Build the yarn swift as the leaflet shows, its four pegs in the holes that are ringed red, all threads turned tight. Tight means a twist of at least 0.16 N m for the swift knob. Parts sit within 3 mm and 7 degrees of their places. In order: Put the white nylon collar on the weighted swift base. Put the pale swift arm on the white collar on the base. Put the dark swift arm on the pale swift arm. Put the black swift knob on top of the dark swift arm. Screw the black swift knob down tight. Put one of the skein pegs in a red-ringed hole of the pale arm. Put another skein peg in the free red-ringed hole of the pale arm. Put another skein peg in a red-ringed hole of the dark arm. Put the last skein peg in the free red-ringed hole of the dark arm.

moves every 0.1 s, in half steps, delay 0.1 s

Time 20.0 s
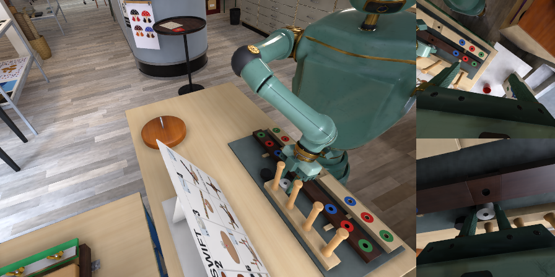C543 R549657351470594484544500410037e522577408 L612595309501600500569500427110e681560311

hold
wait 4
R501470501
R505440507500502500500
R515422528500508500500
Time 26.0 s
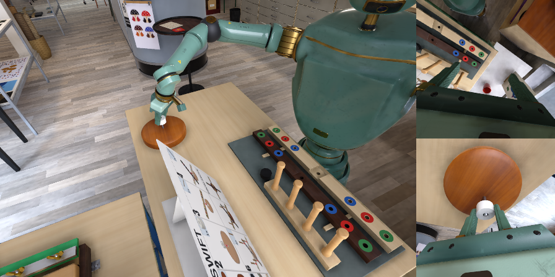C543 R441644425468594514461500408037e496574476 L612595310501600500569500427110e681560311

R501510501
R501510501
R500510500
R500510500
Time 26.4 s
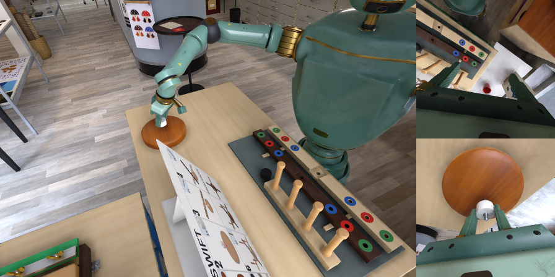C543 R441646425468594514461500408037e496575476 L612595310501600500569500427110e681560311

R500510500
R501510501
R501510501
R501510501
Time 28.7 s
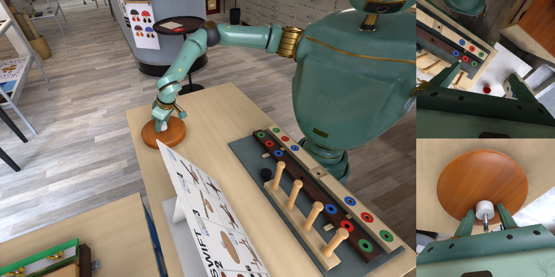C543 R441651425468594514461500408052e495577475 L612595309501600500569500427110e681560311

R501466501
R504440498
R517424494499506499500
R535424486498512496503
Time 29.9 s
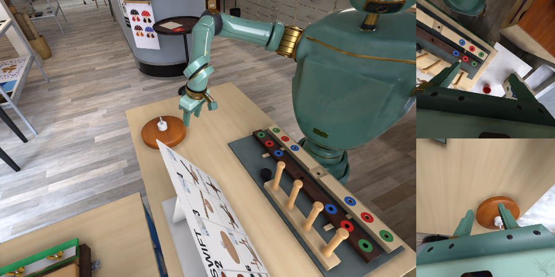C543 R480633409480597515440500420055e497566470 L612595310501600500569500427110e681560311

R604506457495514493500
R604508457494514495500
R604510457494514495500
R606510456495514493500
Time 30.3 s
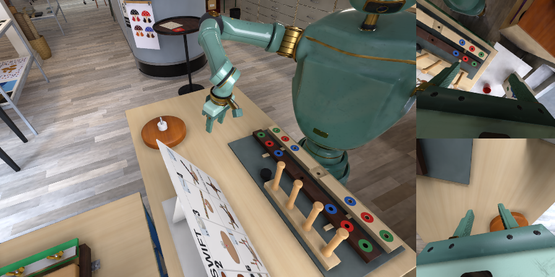C543 R499635401484598514433500425055e497567464 L612595310501600500569500427110e681560311

R606510456495514493500
R604512457494514495500
R604512457494514495500
R604512457493514493500
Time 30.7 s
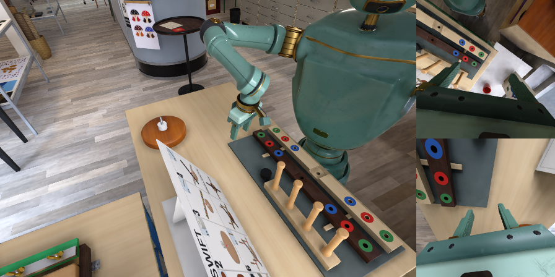C543 R520637392489599512426500433055e498569451 L612595309501600500569500427110e681560311

R604514457493514493500
R604516457494514495500
R604516457494514495500
R604518457494514495500
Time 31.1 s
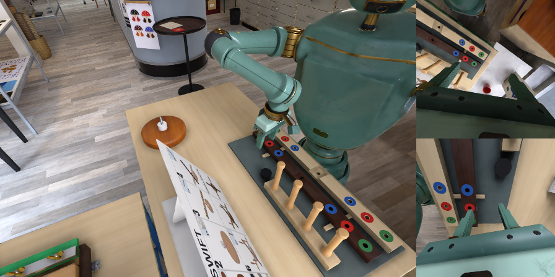C543 R544640382494599509419500442055e504575432 L612595309501600500569500427110e681560311

R604518457493514493500
R603520459491516495500
R599524461491516495500
R591526464491516495500
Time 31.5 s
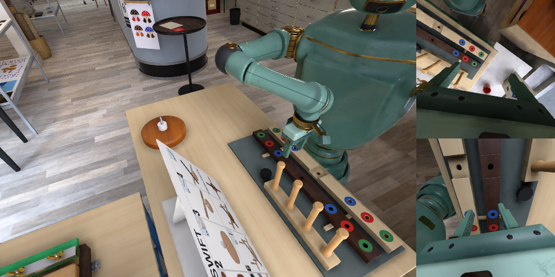C543 R565644373498600504413500451055e513581417 L612595309501600500569500427110e681560311

R571530473493516496500
R550530481493516496500
R527518492
R510506498
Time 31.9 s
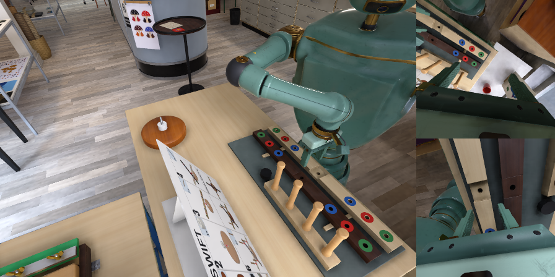C543 R576650369500600501408500460055e519587411 L612595309501600500569500427110e681560311

hold
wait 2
R500504503499502501500
R500508503
R500510503
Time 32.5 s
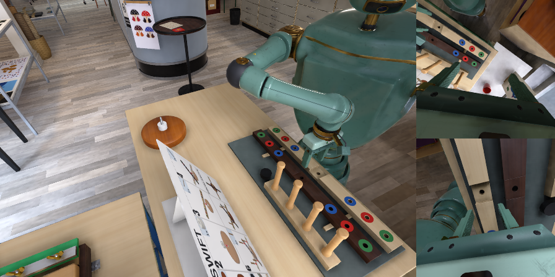C543 R576650369500600500408500460055e519588411 L612595309501600500569500427110e681560311

R501510501
R501512501
R500512500
R500510500
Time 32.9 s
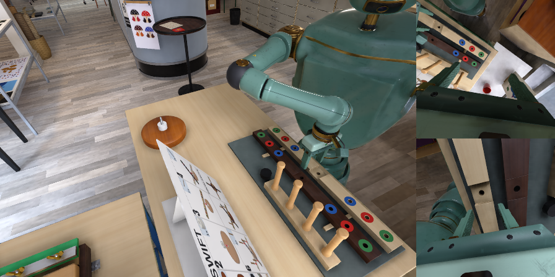C543 R576653369500600500408500461055e519590411 L612595309501600500569500427110e681560311

R500510500
R501512501
R501512501
R500510500
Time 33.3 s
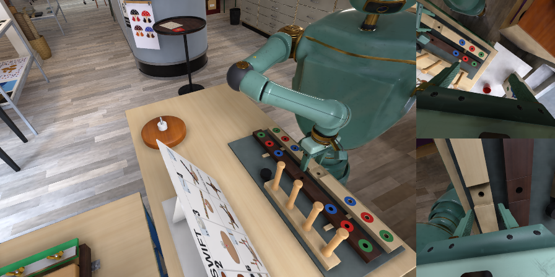C543 R576656369500600500408500461055e519591411 L612595309501600500569500427110e681560311

R500510500
hold
hold
R500498503499500499460
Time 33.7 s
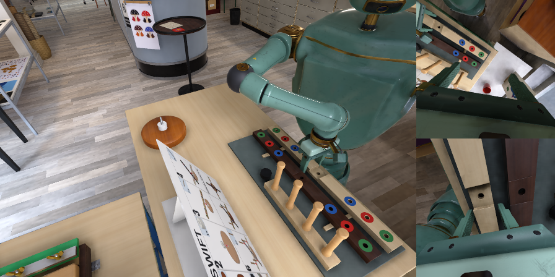C543 R576657369500600500408500461055e519592411 L612595309501600500569500427110e681560311

R500500503499500499460
R500500500500500500460
R500500500500500500490
R500500500500500500490
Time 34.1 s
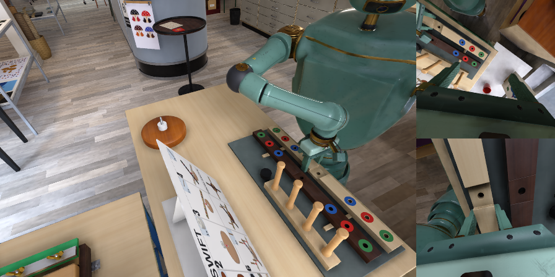C543 R576657369500600499408500461039e519592411 L612595309501600500569500427110e681560311

R500500500500500500490
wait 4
R500470500
R500438503
R503414514500504500500
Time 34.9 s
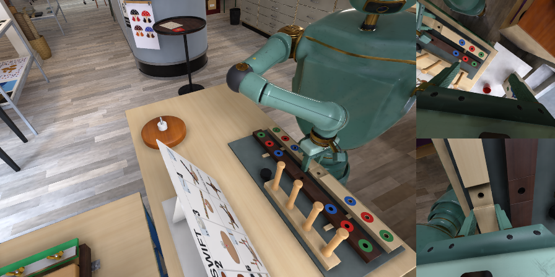C543 R576653369500600500408500461039e518588411 L612595309501600500569500427110e681560311

R504402531500506500500
R493400543500508500500
R479406549500510500500
R461414554500512500500e463458553
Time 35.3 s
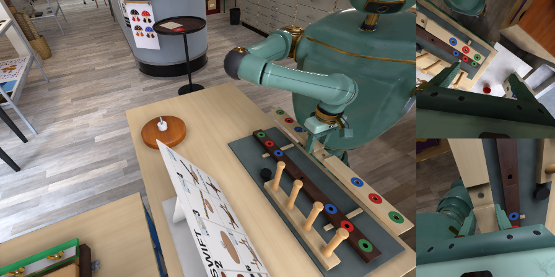C543 R575634376500600499406500465039e514576416 L612595309501600500569500427110e681560311

R449420556500514500500
R439430558501514499500
R430436558503514500500
R423444557501514501500
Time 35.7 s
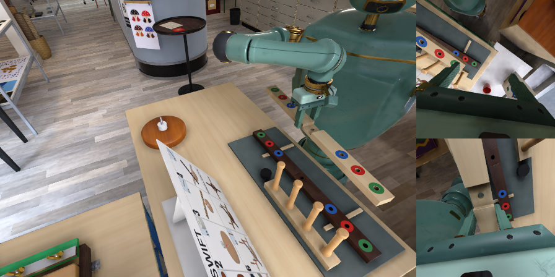C543 R566620386500600499404500473039e507571427 L612595309501600500569500427110e681560311

R417450557500514500500
R415456557500514500500
R413460556500514500500
R409464555500514503500
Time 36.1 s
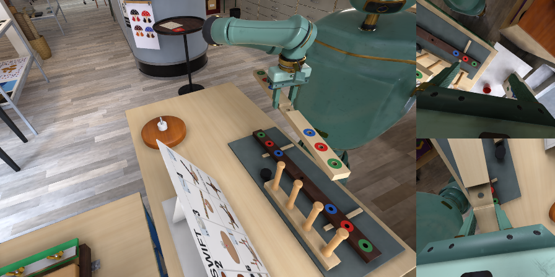C543 R547608399500600500401500484039e499565454 L612595310501600500569500427110e681560311

R407468553500514503500
R406474552500514500500
R403478549500514500500
R400484549500516503500
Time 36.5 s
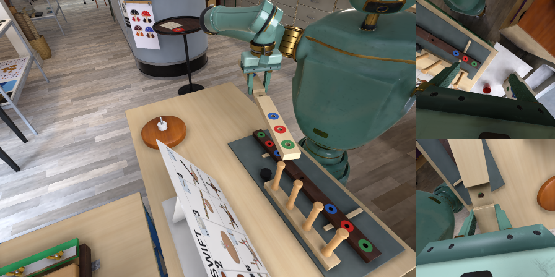C543 R528603410501600500400501493039e498564476 L612595309501600500569500427110e681560311

R400486549500516503500
R400490549501514501500
R400496547500514500500
R397502544499516501500
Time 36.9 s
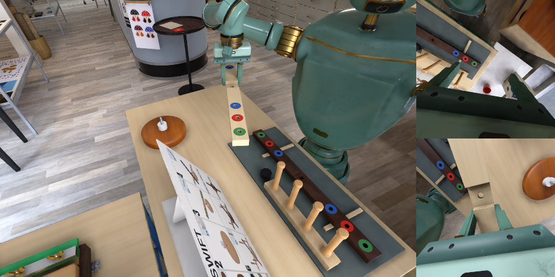C543 R507600420501600500400501503039e500566490 L612595310501600500569500427110e681560311

R396506543500516503500
R397510541500514503500
R397516538500514503500
R398526537500514503500
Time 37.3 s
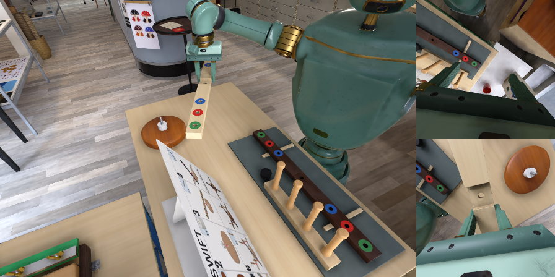C543 R486602429501600500401501513039e502568495 L612595309501600500569500427110e681560311

R399534532500514503500
R402542527501514501500
R406550522501514501500
R412562516500514503500
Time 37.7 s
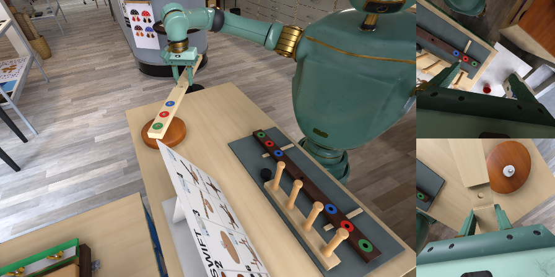C543 R467609434501600500402501522039e501570495 L612595310501600500569500427110e681560311

R420572508500514503500
R433578499500512503500
R447580492500508503500
R464572489499506501500
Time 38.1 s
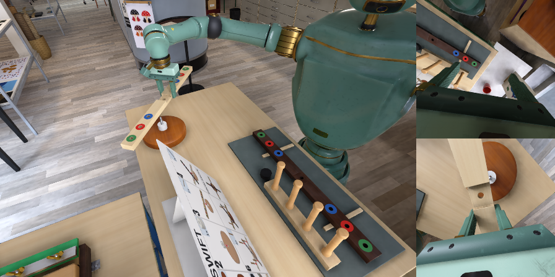C543 R449625435501600501405500532039e497577486 L612595310501600500569500427110e681560311

R478560488499504501500
R490534493
R497512497
hold
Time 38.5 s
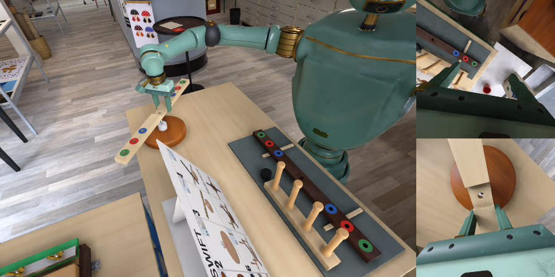C543 R445636433500600500406500534039e496580483 L612595309501600500569500427110e681560311

hold
hold
R500500503
R499502504
R500506503
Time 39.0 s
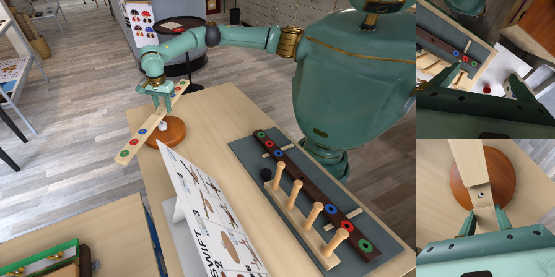C543 R445636433500600501406500534039e496581483 L612595309501600500569500427110e681560311

R501508501
R501508501
R501508501
R501508501
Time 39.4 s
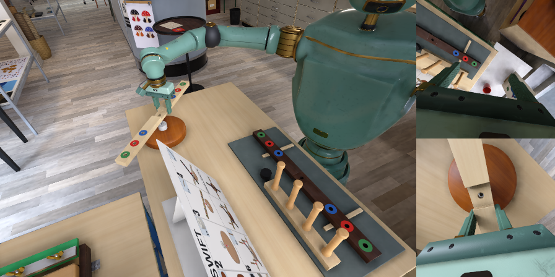C543 R445639434500600501406500534039e496582484 L612595309501600500569500427110e681560311

R500508500
R500508500
R501508499
R503508500
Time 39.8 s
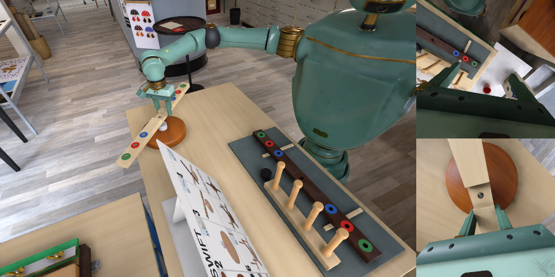C543 R445641434500600501406500534039e496583483 L612595309501600500569500427110e681560311

R501508501
R501508501
R501512501
R501498501
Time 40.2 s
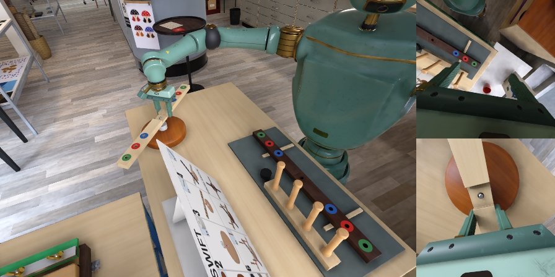C543 R445642434499600499406500534039e496583484 L612595310501600500569500427110e681560311

R501498501501500499500
hold
R500496500
hold
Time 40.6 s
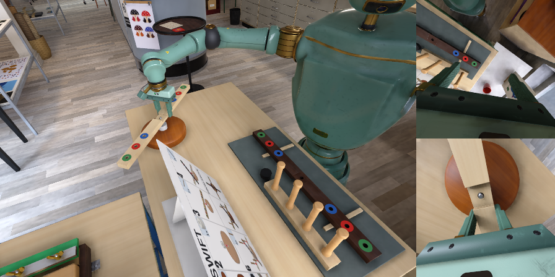C543 R445642434500600500406500534039e496583484 L612595309501600500569500427110e681560311

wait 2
R501496501
hold
R500500503
R500506500
R500508500
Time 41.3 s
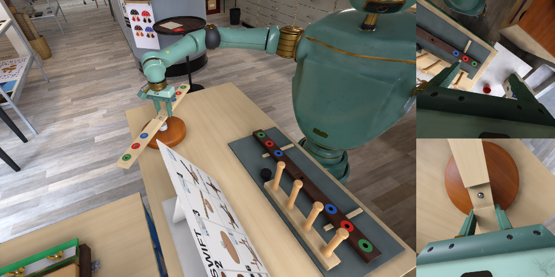C543 R445642434500600500406500534039e496584484 L612595310501600500569500427110e681560311

R500508500
R501506501
R501508501
R500508500
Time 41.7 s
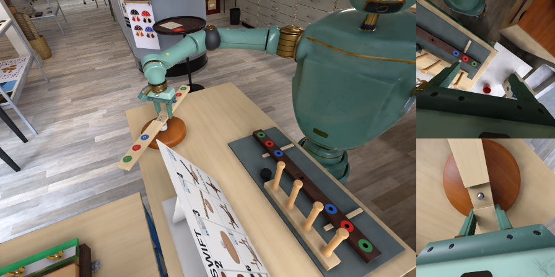C543 R445644434500600500406500534039e496584484 L612595309501600500569500427110e681560311

R500508500
R500506500
R500504500
hold
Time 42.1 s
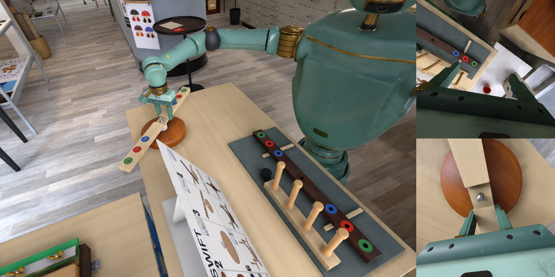C543 R445646434500600500406500534039e496585484 L612595310501600500569500427110e681560311

R501500501
hold
hold
R500498500500500500515
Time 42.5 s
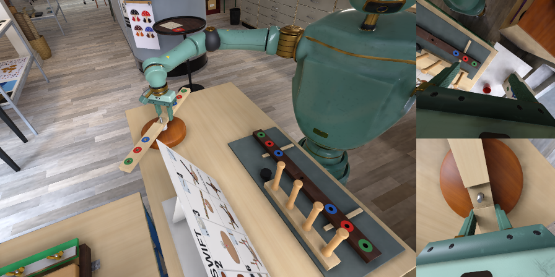C543 R445647434500600500406500534039e496585484 L612595309501600500569500427110e681560311

hold
hold
hold
R501486501
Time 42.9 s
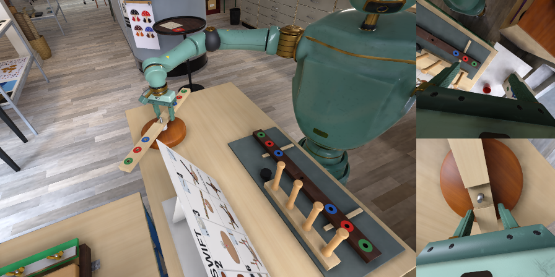C543 R445647434500600500406500534054e496585484 L612595309501600500569500427110e681560311

R501458501
R514440494500496500500
R540440477500488500500
R565456462501482499500
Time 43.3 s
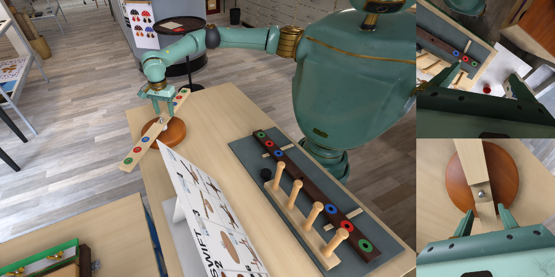C543 R446640433500600500406500533054e496582484 L612595310501600500569500427110e681560311

R582474453501482499500
R588490448500482500500
R591496445500484500500
R594500445501484499500
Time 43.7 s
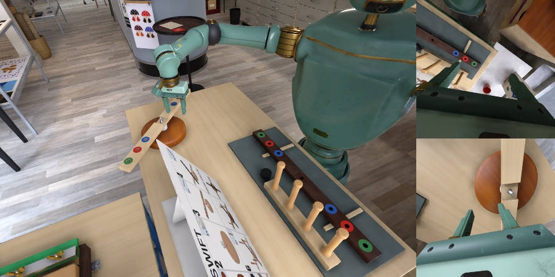C543 R464634423499600500402499519054e497580486 L612595309501600500569500427110e681560311

R594502445500484497500
R593504444499486499500
R593506444499486499500
R595506444500486497500
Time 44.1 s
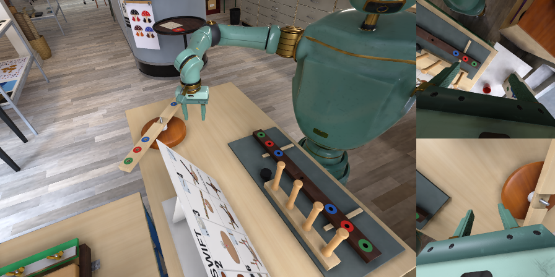C543 R483634411499600500400499509054e496580480 L612595310501600500569500427110e681560311

R594506445500486497500
R593508444499486499500
R593510444499486499500
R593510444500484500500
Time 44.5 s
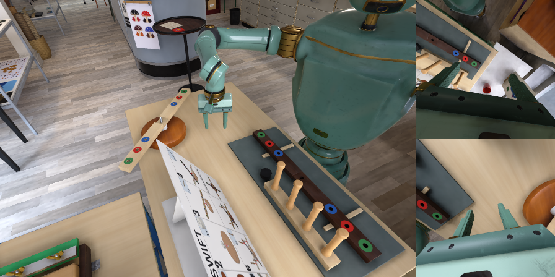C543 R500635401499600500400499499054e495581472 L612595309501600500569500427110e681560311

R593510444500484500500
R594512445499486499500
R593512447499486499500
R591514448499486499500
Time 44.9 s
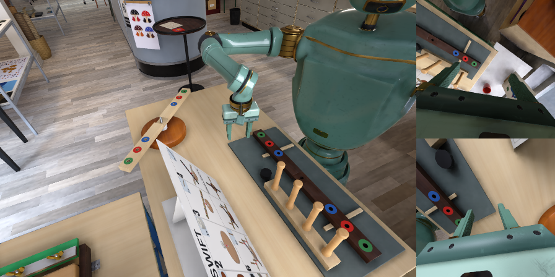C543 R519638389499600501401499488054e495582456 L612595309501600500569500427110e681560311

R591514445499486499500
R591516445499484499500
R591518445500484500500
R588520448500484500500
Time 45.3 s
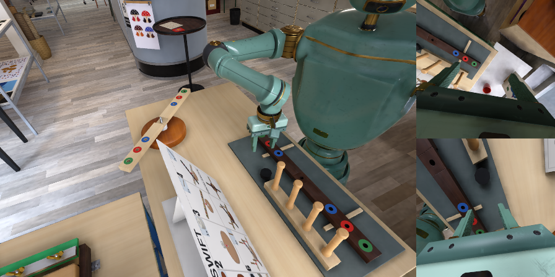C543 R538641377499600500403500478054e500585437 L612595309501600500569500427110e681560311

R583522451499484499500
R572526457499484499500
R555530467499484499500
R536526479499488499500
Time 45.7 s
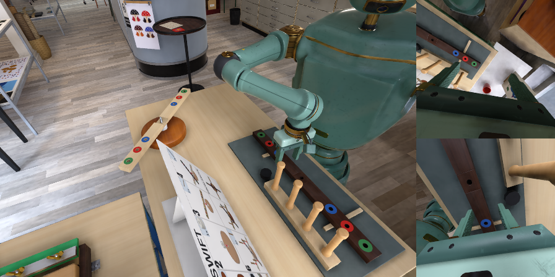C543 R557647366499600501406500465054e512588418 L612595309501600500569500427110e681560311

R517514491
hold
hold
hold
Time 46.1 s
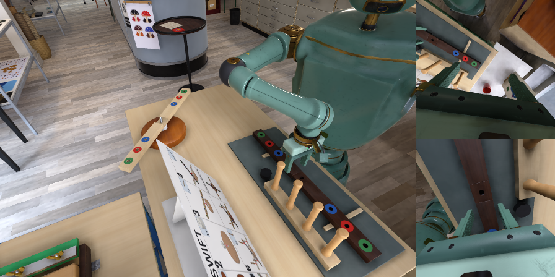C543 R560650364500600500408500462054e513590417 L612595309501600500569500427110e681560311

R500498500500498500500
hold
R500502500
R499506501
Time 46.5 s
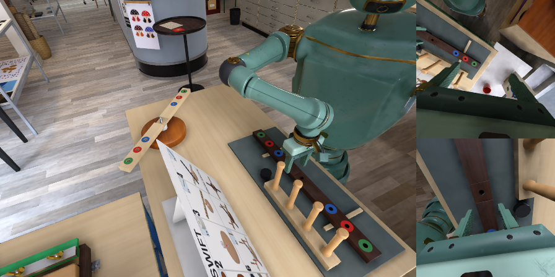C543 R560649364500600500408500461054e513590417 L612595309501600500569500427110e681560311

R499510501499498501500
R500510500
R501510501500500500500
R501510501
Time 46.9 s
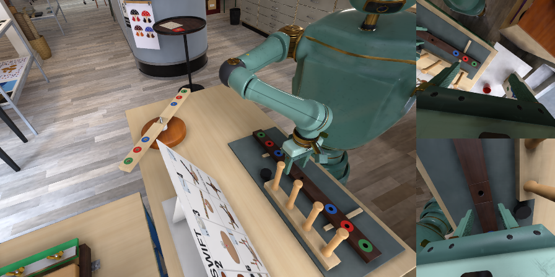C543 R560652363499600500408499460054e513591417 L612595309501600500569500427110e681560311

R501512501
R501512501
R500510500
R500510500
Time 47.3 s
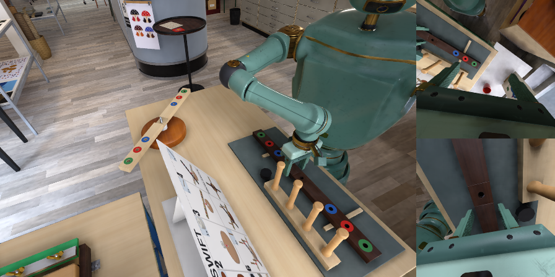C543 R560654364500600500408500460054e513592417 L612595309501600500569500427110e681560311

R500510500
R500510503
R500510503
hold
